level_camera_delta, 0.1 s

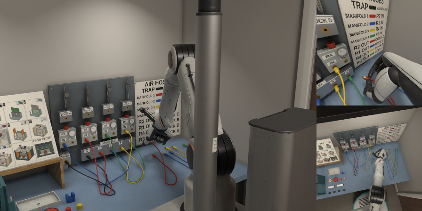R -64 608 1584, -51 82 27, 45 -1 89, 0, tips 24 51 154, 26 79 156, 9 64 89, -15 61 79, -31 60 72. Base. Camera 689, 0 25 97, 100 1 0

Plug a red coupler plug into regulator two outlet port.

R495472491499502500500t501509496i501492496m500499500r500501500l501500500 B500500500
